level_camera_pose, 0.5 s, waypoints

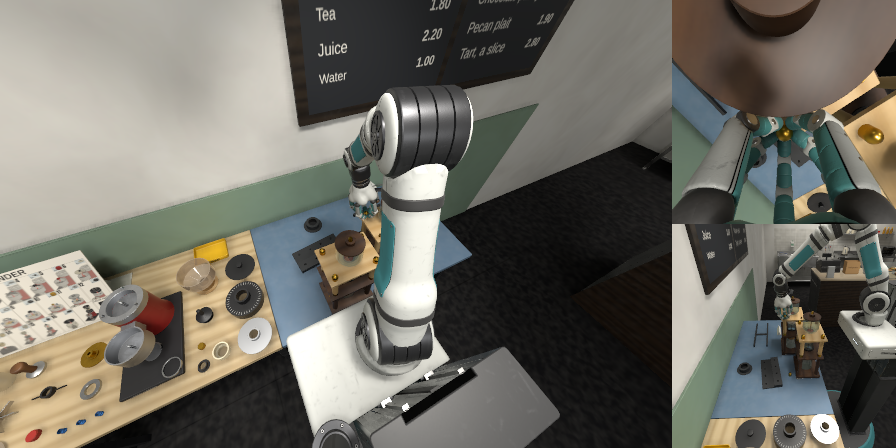R 116 653 565, 20 98 -4, -89 17 -41, 15, tips 0 -16 146, 16 -5 146, 10 13 146, -8 12 146, -14 -5 145. Base. Head -25 52. Camera 972, 0 79 62, 100 0 0
R529663391520598496411517459015t500500500i500500500m500500500r500500500l500500500 B500500500 E500500

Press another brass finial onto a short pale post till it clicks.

R529663391520598496411517459000t501514492i481505488m487484487r511484488l518505489
